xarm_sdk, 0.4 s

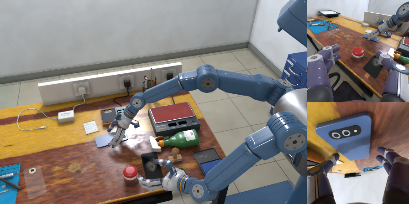R 825 -381 24, 63 6 -77, 2 100 9, 92, tips 0 -55 146, 12 54 147, -12 54 147. L 714 -46 151, 58 -75 -31, -79 -61 0, 86, tips 0 52 146, 12 -51 147, -12 -51 147. Camera 864 622 1061, -19 -74 -64, -97 25 -1
right.set_servo_cartesian([824.8, -381.2, 23.8, 173.6, 38.9, 175.0])
right.set_gripper_position(619)
right.move_thumb(0.0, -54.8, 145.6)
right.move_index(11.5, 54.2, 146.6)
right.move_middle(-11.5, 54.0, 146.8)
left.set_servo_cartesian([713.7, -46.4, 150.6, -179.5, -71.9, -52.5])
left.set_gripper_position(580)
left.move_thumb(0.0, 52.3, 145.6)
left.move_index(11.5, -50.8, 146.9)
left.move_middle(-11.5, -50.8, 146.9)

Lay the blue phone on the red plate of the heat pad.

right.set_servo_cartesian([824.8, -381.9, 19.7, 173.5, 39.0, 174.9])
right.set_gripper_position(595)
right.move_thumb(0.0, -51.4, 145.5)
right.move_index(11.5, 50.7, 146.5)
right.move_middle(-11.5, 50.5, 146.8)
left.set_servo_cartesian([713.7, -46.2, 150.3, -179.3, -71.8, -52.8])
left.set_gripper_position(581)
left.move_thumb(0.0, 52.6, 145.5)
left.move_index(11.5, -51.2, 146.9)
left.move_middle(-11.5, -51.2, 146.9)
